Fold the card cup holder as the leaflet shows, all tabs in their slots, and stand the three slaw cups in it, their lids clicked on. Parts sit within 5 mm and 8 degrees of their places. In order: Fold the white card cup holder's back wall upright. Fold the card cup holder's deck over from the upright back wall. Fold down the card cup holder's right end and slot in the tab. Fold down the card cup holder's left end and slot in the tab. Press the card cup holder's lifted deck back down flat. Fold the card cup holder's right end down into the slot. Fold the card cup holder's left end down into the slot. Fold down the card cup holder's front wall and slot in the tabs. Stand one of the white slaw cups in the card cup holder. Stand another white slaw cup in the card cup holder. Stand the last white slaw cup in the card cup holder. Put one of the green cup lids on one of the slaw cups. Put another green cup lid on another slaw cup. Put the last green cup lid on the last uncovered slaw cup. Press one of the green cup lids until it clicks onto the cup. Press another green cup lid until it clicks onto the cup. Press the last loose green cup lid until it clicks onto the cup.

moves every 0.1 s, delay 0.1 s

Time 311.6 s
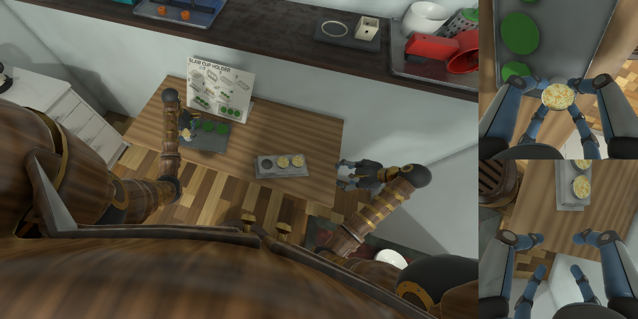C565 R626707326477591535567489573084t500448679i552500679m500552678r448500679e569675234 L423724398500600500575500434059t500539679i539500679m500460678r459500679e432669295

L524460489
L541474483
L554491477
L560499474
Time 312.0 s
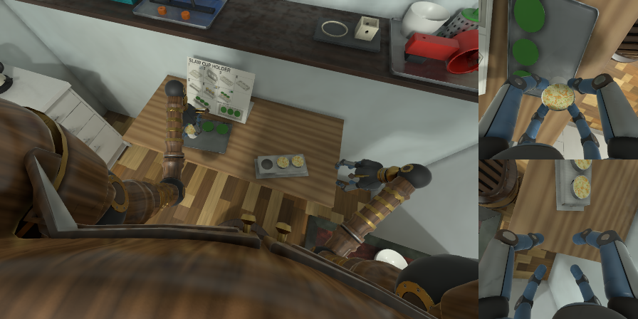C565 R626707326477591535567489573084t500448679i552500679m500552678r448500679e569675234 L442713390499600500575501434059t500539679i539500679m500460678r460500679e437671290

L560500474
L559500475
L558500476
L558500475
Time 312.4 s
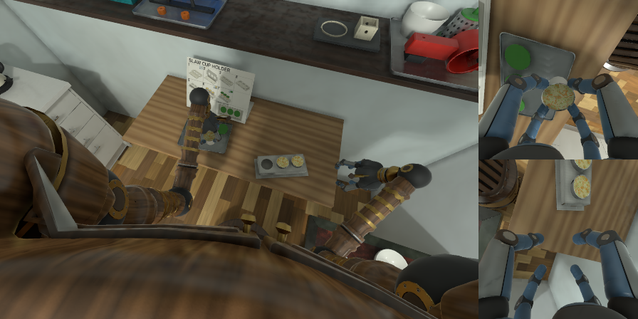C565 R626707326477591535567489573084t500448679i552500679m500552678r448500679e569675235 L465713381499600500575501434059t500539679i539500679m500460678r460500679e444673283

L558499475
L558499475
L558499475e506500501
L559500475
